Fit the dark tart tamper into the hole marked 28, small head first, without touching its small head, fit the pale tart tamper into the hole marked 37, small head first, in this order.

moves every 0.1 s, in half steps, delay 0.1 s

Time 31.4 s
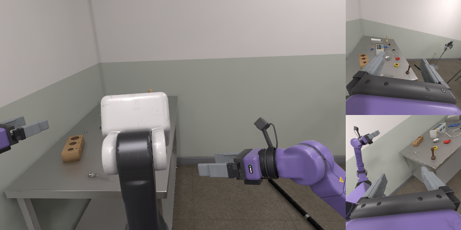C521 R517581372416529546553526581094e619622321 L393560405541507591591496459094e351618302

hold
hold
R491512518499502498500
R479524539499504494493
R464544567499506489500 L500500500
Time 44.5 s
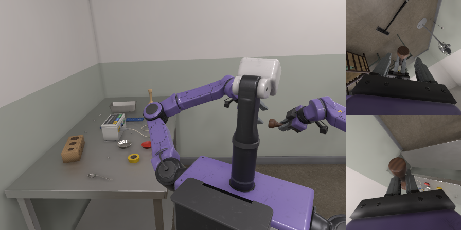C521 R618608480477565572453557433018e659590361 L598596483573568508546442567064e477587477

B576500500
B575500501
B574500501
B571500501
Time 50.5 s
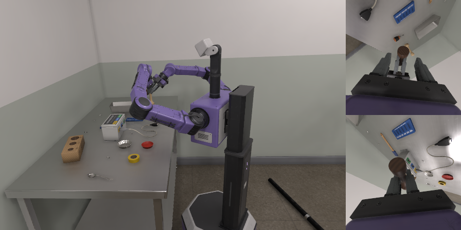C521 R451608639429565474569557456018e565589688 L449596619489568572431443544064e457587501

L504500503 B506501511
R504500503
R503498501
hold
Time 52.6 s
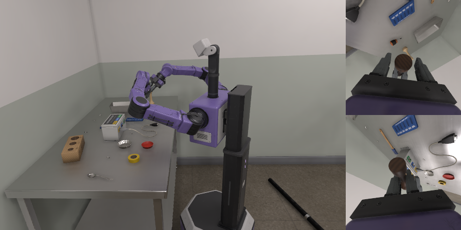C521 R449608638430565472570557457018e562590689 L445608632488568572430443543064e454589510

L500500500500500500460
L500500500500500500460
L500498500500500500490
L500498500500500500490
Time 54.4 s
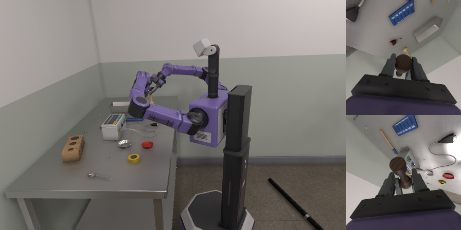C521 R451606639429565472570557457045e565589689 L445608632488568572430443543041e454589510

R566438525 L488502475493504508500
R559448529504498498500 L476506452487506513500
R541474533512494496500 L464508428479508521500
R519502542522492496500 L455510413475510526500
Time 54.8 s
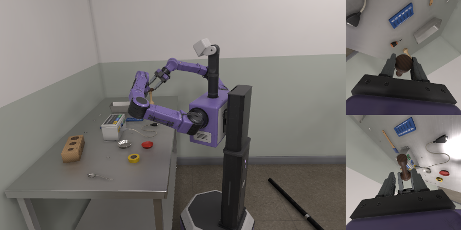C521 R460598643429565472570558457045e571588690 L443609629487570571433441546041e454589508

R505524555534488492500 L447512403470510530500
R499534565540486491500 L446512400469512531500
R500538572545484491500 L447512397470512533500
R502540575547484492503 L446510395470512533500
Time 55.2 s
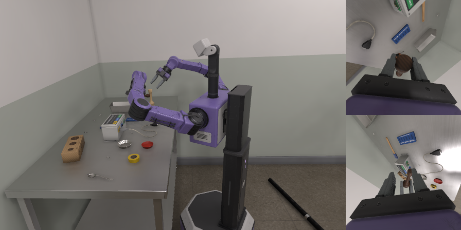C521 R462600651433571479574561471045e573588690 L435610614479576561445439558041e457589500

R502540575547482492500 L446510395470512533500
R500538576547482492500 L446508395467512532500
R499538579547484490500 L446510395467512532500
R499538579548484489500 L444508396468510534500
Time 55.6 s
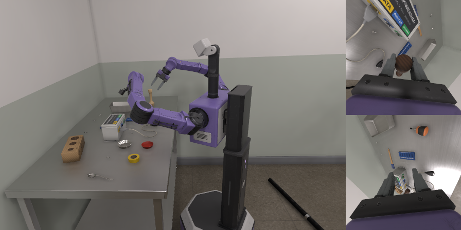C521 R462606663438578492578562495048e573587690 L426612597469581550461441571041e460589490

R501538578548484489500 L444508396470510533500
R500536576547484492500 L444508396470510533500
R500534576547484492500 L444506396468512534500
R501534578547484492503 L444506396468512534500
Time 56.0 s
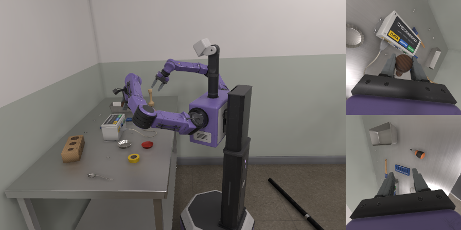C521 R462613675442581507581556518048e573586690 L417613581456581539476448582041e464591482

R501536578547484492500 L444506396467512532500
R498536577547482492500 L444506396469512531500
R498534577547482492500 L444506396469512531500
R498532577547484490500 L444506396470512533500
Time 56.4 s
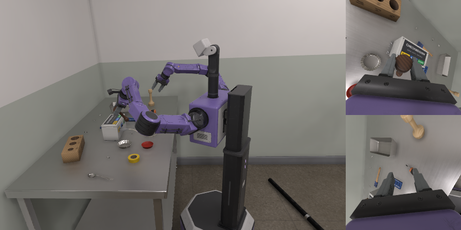C521 R462618688444580523580545539051e574586690 L408614564444578528491460591041e468596474

R500532576547484492500 L444504396468510534500
R500532576547484492500 L445504398468510534500
R498532577547484492500 L445502398468510534500
R497532575547484490503 L447502402470512533500
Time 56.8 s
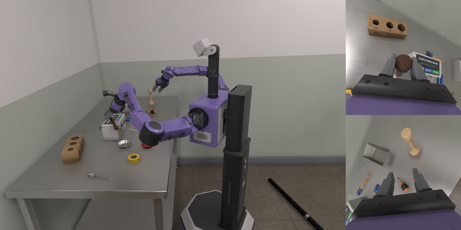C521 R461624700445574538578528557051e575587690 L399615548432571520503476597041e472605466

R498530572547484490500 L448502405471512532500
R497526562541486493500 L456504417476510528500
R498520550533488495500 L464502433479506521500
R499514534522492496500 L478500455486504516500
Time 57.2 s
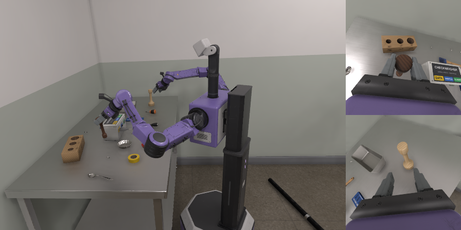C521 R461629712445566551573508568054e575588691 L391616532422560515513493599041e477617461

R501508520 L486500476
hold
L498500496
hold
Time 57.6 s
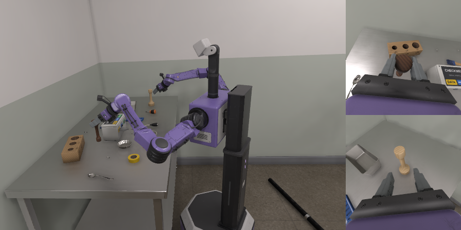C521 R461630717444562556570500571054e575589691 L387616527418556512515500599041e479621460

hold
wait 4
L479498497
L452498493
L416500488
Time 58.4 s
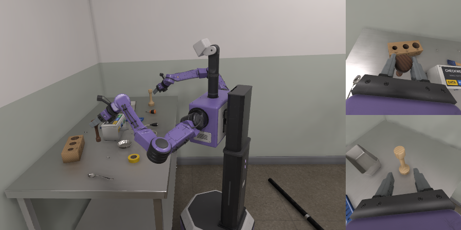C521 R461630717444562556570500571054e575589691 L387616527418556512515500599041e479621460

L392500485
L373500483500500500500
L367500479
L369502480
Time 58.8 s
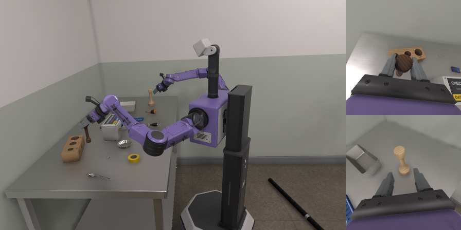C521 R461630717444562556570500571054e575589691 L371616524418556512515500599041e474612463

L382506483
L413518487
L446528491
L475534495
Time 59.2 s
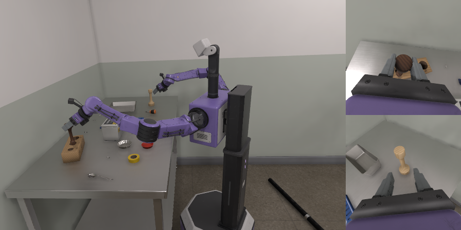C521 R461631717444562556571500571054e575589691 L351618522418556512515500599041e466602473

L492532497
L497522499
hold
hold
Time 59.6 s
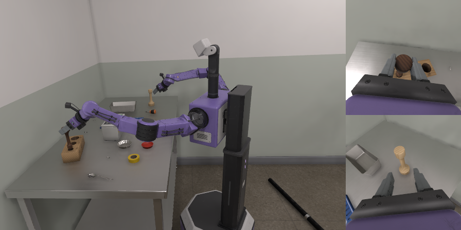C521 R461630717444562556570500571054e575589691 L349622521418556512515500599041e466603473

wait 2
L502500499
L500504500
L501510502
L501514502
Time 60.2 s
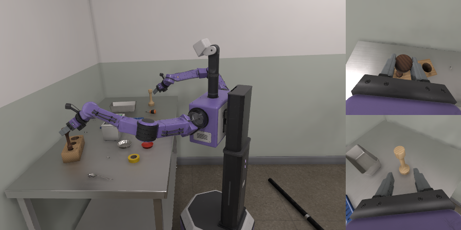C521 R461630717444562556570500571054e575589691 L349623521418556512515500599041e466603473

L501514502
L500514500
L500514500
L500516500
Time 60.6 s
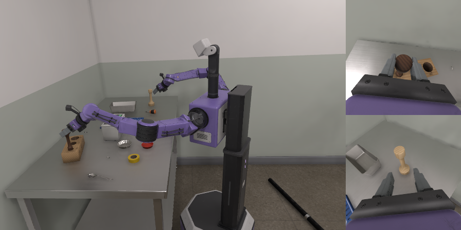C521 R461630717444562556570500571054e575589691 L349626521418556512515500599041e466604473

L502516499
L502516499
L502514499
L500514500
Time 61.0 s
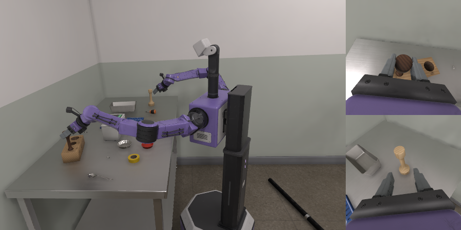C521 R461630717444562556570500571054e575589691 L349628521418556512515500599041e466605473

L500514500
L500514500
L500514500
L500514500
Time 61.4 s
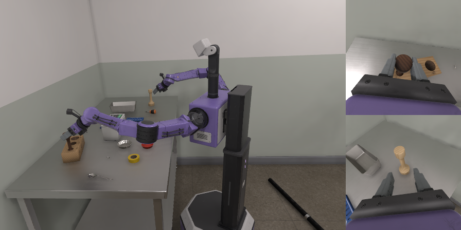C521 R461630717444562556570500571054e575589691 L349631521418556512515500599041e466605472

L500516500
L500516500
L502516499
L502514499
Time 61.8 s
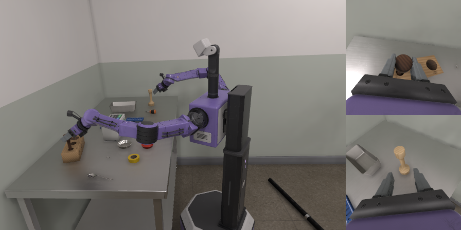C521 R461630717444562556570500571054e575589691 L349633521418556512515500599041e466606472

L502514499
L500514500
L500514500
hold
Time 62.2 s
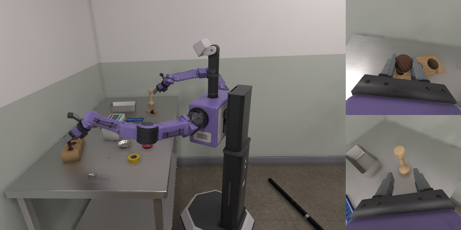C521 R461630717444562556570500571054e575589691 L349635521418556512515500599041e466607472

hold
hold
hold
L497502499500500500500
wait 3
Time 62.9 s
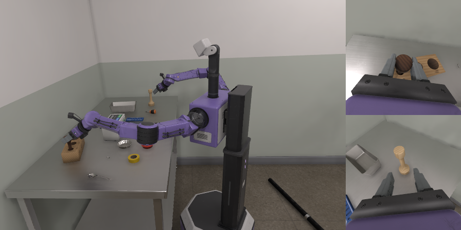C521 R461630717444562556570500571054e575589691 L349635521418555512515500599041e466607472

hold
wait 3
L500502500500500500513
hold
L500500500
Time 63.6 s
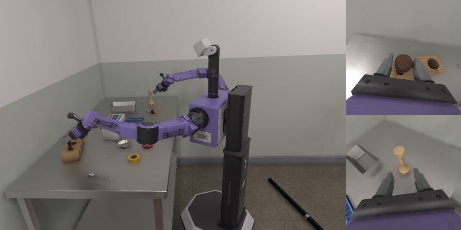C521 R461630717444562556570500571054e575589691 L349636521418556512515500599054e466607472

hold
L504496500
L517492498
L531484496499500498500
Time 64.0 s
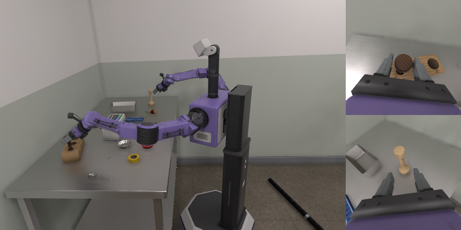C521 R461630717444562556570500571054e575589691 L349635521418555512515500599054e466607472

L552466492
L566452489
L572440491
L565438492
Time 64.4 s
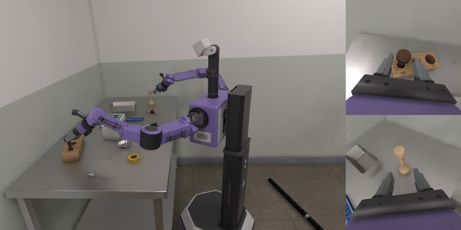C521 R461630717444562556570500571054e575589691 L359629520418556512515500599054e472611466

L552446492
L538458495
hold
L510488497
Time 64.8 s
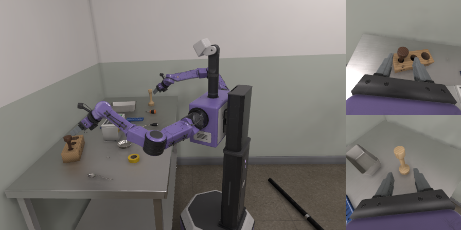C521 R461630717444562556570500571054e575589691 L365622519418556512515500599054e474614463

hold
hold
hold
R487514513
R471532528
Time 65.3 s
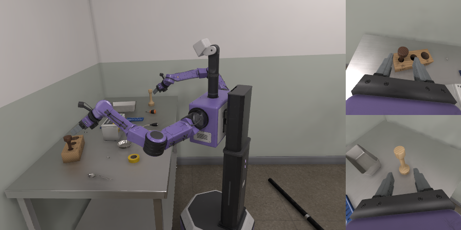C521 R461630717444562556570500571054e575589691 L366621519418556512515500599054e475614463

R449554546
R434570560
R429574564
R434570560501500502500
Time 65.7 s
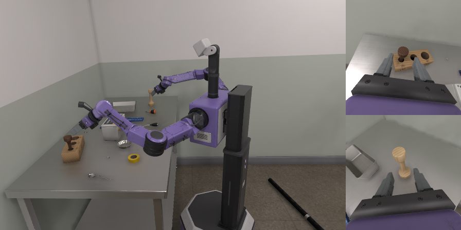C521 R454637723445562556571500571054e568592691 L366621519418556512515500599054e475614463

R448558548
R462542537
R478524522
hold
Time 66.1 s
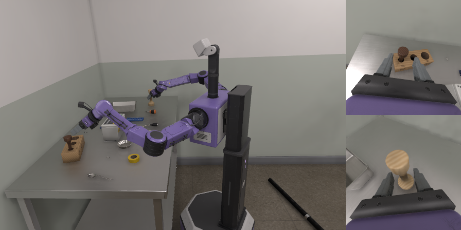C521 R445647731444562556571500571054e557598690 L366621519418556512515500599054e475614463

hold
hold
hold
R500500500500500500460
R500500500500500500460
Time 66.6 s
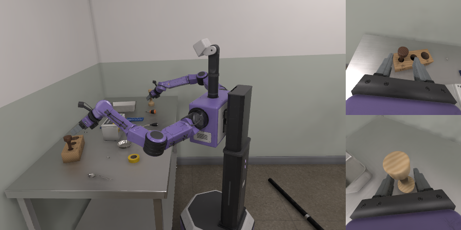C521 R444649733444561556571500571054e556599690 L366621519418556512515500599054e475614463

R500500500500500500460
R500500500500500500476
hold
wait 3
R500476500496500502500 L511496513506498495500
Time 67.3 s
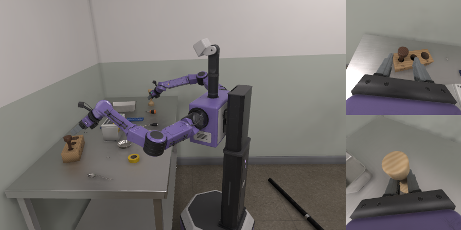C521 R443649733444561556571500571023e556599690 L366621519418556512515500599054e475614463

R501450497492502502500 L522494527511496490503
R500416487486506503500 L538488546518492482500
R501400470478508504500 L551484557523490475500
R497406441467512505500 L560480566528488471500
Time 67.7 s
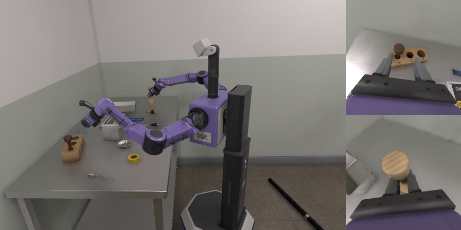C521 R444641732444563554572504569023e556597690 L370620523421560514512493599057e474613463

R498428416461514506500 L564480571529488468504
R497452394457516508500 L566480574529488468500
R497468386454516507500 L567480576530488467500
R496474379454516507500 L567478576530488467500
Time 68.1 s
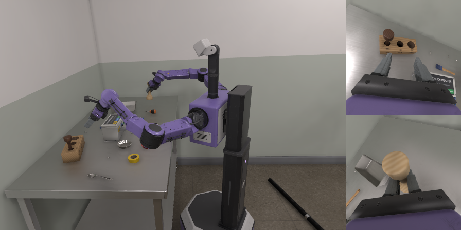C521 R443629719445571544576521561023e557591687 L380617535431570519502476597061e472607466

R495478377453516508500 L567478576530488467503
R495478377453516508500 L567478576530490467500
R495478377453516508500 L567478576530490467500
R496476379453516508500 L567478576530488467500
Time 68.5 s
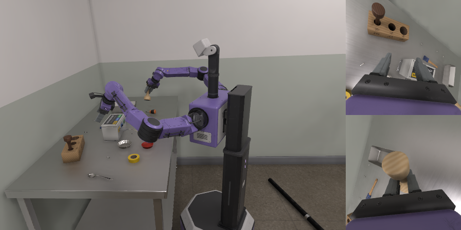C521 R442626699445578529580539546023e556589686 L391613547443578528490460591064e470601469

R495478377454516507500 L567476576530488467504
R495476377454516507500 L567476576530488467500
R495476377453516508500 L565474577530488467500
R493474378453516510500 L565474577530488467500
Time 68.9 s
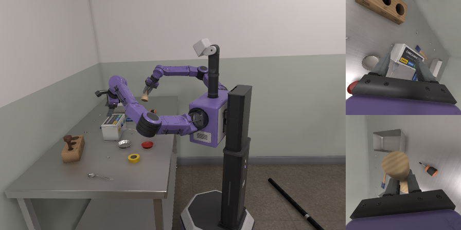C521 R441622680443581514581552527023e555587685 L402609559456581538476449582068e469596473

R494474380453516510500 L565474577530488467504
R494474380454516507500 L567474576530490467500
R496474379454516507500 L565474577530490467500
R495472377453516508500 L565472577530488467500
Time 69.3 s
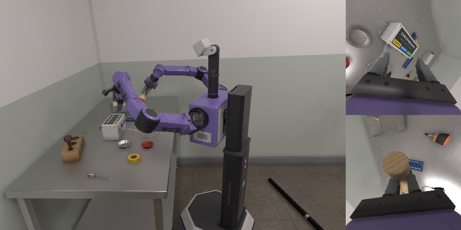C521 R440618660440580498580560505023e553587684 L412605572468581549460442571072e467593477

R493472378453516508500 L565472577530488467503
R494470380453516510500 L565472577533488468500
R495470382455516509500 L565472577531488469500
R494472385455514509500 L563472573531490469500
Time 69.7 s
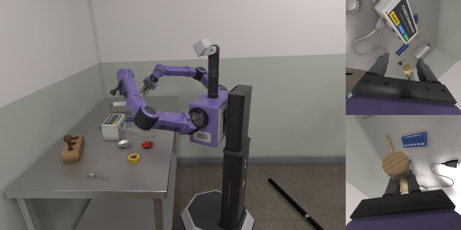C521 R439613641435575484576562481023e550588682 L423601584479577560445440557075e466591480

R495474391457514508500 L559474569528490471500
R496478411463510507500 L548478556524492477500
R497482432473508504500 L535482543518494482503
R498488461484504504500 L521490525
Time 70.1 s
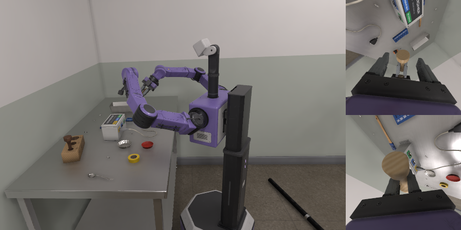C521 R438609624431567473571559462023e547589681 L432597595486570570432442545075e464590483

R498494479492502502500 L511494513506498495500
hold
hold
hold
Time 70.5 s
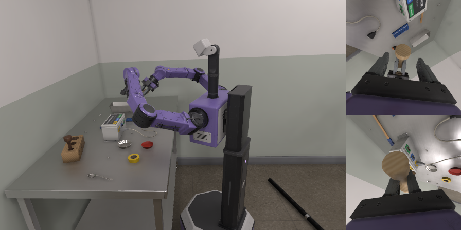C521 R437608620430565471570557458023e545589680 L434596597488568572430443542076e464590483

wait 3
L497516517
L496532538
L494550559502502499500
L492560569
